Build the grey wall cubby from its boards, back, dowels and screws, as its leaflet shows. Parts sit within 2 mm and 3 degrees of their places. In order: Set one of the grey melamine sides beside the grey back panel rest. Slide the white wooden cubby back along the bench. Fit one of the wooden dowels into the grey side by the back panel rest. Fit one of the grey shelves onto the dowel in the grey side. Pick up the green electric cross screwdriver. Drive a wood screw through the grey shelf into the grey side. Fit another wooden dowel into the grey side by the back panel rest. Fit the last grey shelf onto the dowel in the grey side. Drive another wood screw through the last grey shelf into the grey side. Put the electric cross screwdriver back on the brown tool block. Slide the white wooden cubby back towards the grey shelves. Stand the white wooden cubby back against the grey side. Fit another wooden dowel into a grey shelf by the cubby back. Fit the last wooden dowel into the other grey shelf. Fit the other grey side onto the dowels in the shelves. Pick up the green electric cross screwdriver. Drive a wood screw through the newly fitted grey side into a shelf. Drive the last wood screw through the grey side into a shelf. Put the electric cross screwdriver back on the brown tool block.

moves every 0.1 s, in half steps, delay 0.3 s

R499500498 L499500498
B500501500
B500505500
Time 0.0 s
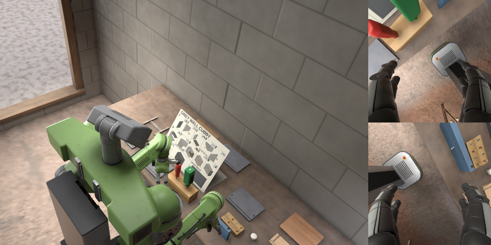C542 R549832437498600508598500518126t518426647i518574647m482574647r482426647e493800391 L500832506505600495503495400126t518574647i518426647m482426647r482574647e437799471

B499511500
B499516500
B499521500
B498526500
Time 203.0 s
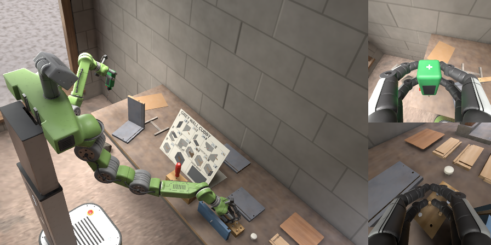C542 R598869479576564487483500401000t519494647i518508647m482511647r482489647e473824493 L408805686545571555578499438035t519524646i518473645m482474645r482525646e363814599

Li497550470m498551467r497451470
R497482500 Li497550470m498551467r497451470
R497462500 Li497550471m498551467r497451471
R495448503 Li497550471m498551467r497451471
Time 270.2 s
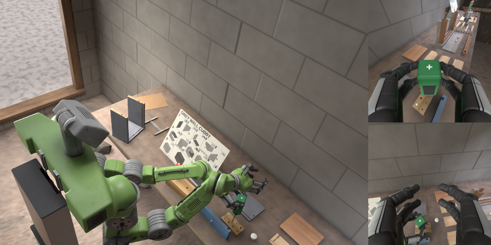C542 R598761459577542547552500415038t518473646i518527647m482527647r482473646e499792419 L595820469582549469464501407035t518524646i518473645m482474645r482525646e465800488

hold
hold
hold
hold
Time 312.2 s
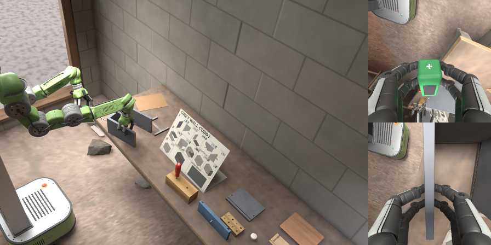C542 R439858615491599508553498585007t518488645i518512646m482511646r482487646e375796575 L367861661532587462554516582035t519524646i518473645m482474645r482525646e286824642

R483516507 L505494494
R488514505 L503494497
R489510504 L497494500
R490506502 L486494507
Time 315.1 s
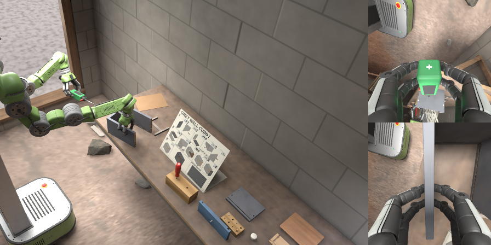C542 R439858615489599508553499585007t518488645i518512646m482511646r482487646e376796575 L338860701533587463554515583035t519524646i518473645m482474645r482525646e278819658

R483454507483500471500e464508516
R485452505481500467500e461514516 Le502498504
R490454502478502464500e466516518 Le502496504
R497458500477502463500
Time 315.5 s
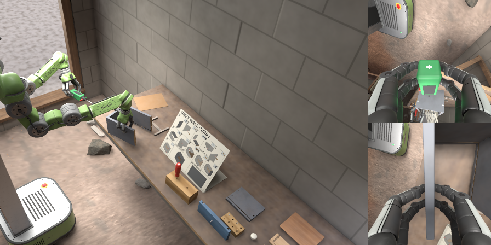C542 R438853616497600503553499585007t518488645i518512646m482511646r482488646e371796576 L338860701533587463554515583035t519524646i518473645m482474645r482525646e278819658

R501462496478500462500t500535477r500546463 Lm500551469r500451470
R504468496478500462500
R504474496476502460500
R501482496476502460500
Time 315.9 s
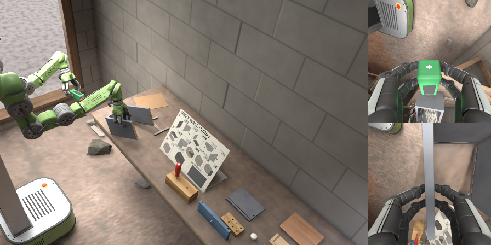C542 R437844616523596487553499585007t518488645i518511646m482511646r482488646e362800578 L338860701533587463554515583035t519524646i518473645m482474645r482525646e278818658

R497488497475502459500
R492494501475502459500
R485498505476502458500
R468506515476502458500
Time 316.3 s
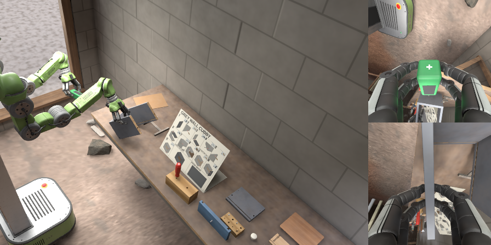C542 R439839615549582471553499585007t518488645i518511646m482511646r482488646e354806580 L338860701533587463554515583035t519524646i518473645m482474645r482525646e278818658

R455514524476502460500
R451518526478500464500
R455520524481500467500 L499496499
R460520521484500470500
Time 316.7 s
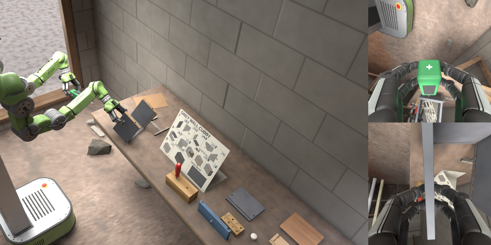C542 R436838617570556457553499585007t518488645i518511646m482512646r482488646e347813581 L338860701533587463554515583035t519524646i518473645m482474645r482525646e278819658

R464520519486500474500
R468520517487502475500
R471518514487502478500
R481516507493500486500
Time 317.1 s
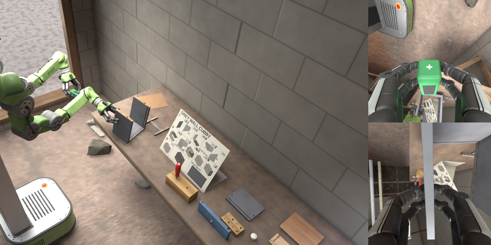C542 R426842622581530450553499585007t518488645i518511646m482512646r482488646e341818584 L338860701533587463554515583035t519524646i518473645m482474645r482525646e278818658

R492512501
hold
hold
hold
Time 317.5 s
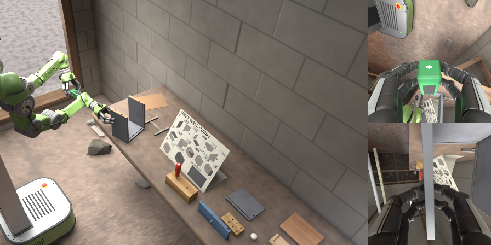C542 R421846626584513448553499585007t518488645i518511646m482512646r482488646e339820589 L338860701533587463554515583035t519524646i518473645m482474645r482525646e278818658

hold
hold
L500496497
L501496496
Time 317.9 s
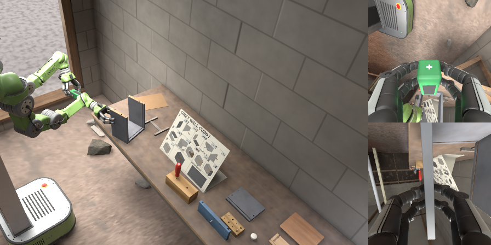C542 R421846626584513448553498585007t518488645i518511646m482512646r482488646e339820589 L338860701533587463554515583035t519524646i518473645m482474645r482525646e278818658

hold
hold
hold
R498504496499500504500t500519491i500472485m500471485r500527486 Lt500462480i499550471m499551468r499451470
R498500496t500501500i500499500m500499500r500501500
